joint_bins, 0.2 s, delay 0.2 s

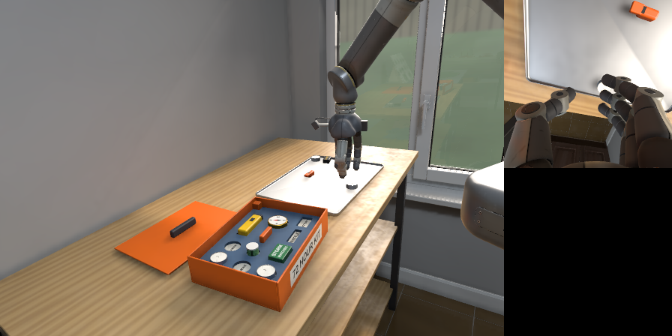R joints 12 45 11 93 -25 50 42, 653 -45 94, 0 0 -100, 63 -78 0, 43, tips 0 -35 176, 30 32 178, 0 32 178, -30 32 178. Torso joints 861. Base. Camera -116 608 484, 86 -37 -35, -42 -90 -9

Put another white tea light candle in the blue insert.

130 135 127 123 127 126 122 73 128 128 128 128 128 128 128 128 128 128 128 128 128 128 128 128
